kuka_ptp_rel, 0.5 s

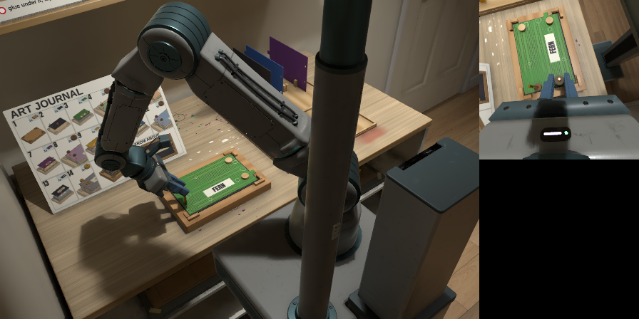R joints -47 38 -8 113 -21 60 -25, 392 175 97, -10 -59 -80, -99 16 0, 19. Torso joints 555. Base. Camera -352 448 863, 64 -39 -66, -56 -83 -5

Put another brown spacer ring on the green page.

PTP_REL {A1 0.06, A2 0.34, A3 -0.01, A4 0.13, A5 -0.08, A6 -0.45, A7 0.13}
GRIP(0.0)
